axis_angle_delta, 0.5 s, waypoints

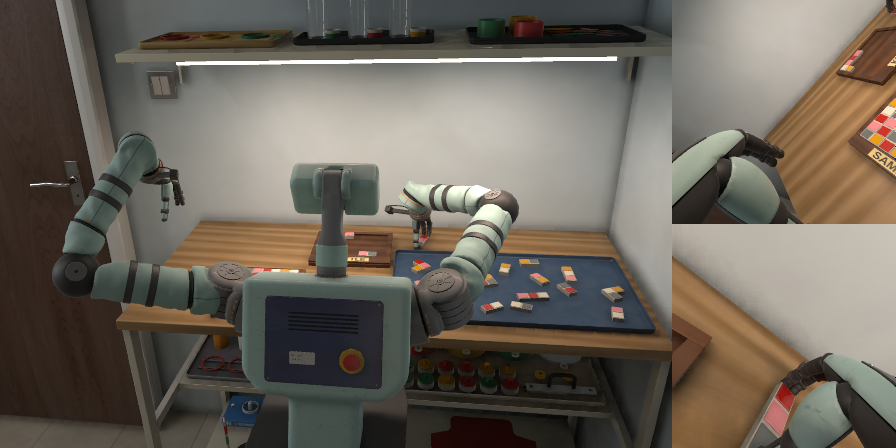R 703 -173 854, 0 0 -100, 95 -31 0, 71, tips 13 -3 105, 18 80 105, 4 81 105. L 334 420 1092, 0 0 -100, -100 0 0, 81, tips 13 10 103, 18 -89 104, 3 -90 105. Base. Camera -918 -186 1643, 90 15 -41, 15 -99 -3

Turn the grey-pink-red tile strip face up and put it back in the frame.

right position: 0.0 0.0 1.2; gripper: 5.5; thumb: 0.0 1.1 0.2; index: 0.0 -0.6 0.1; middle: 0.0 -0.3 0.0
left position: 0.0 0.0 0.0; rotation: 0.99 0.17 0.01 0.1
base: 0.0 0.0 0.0
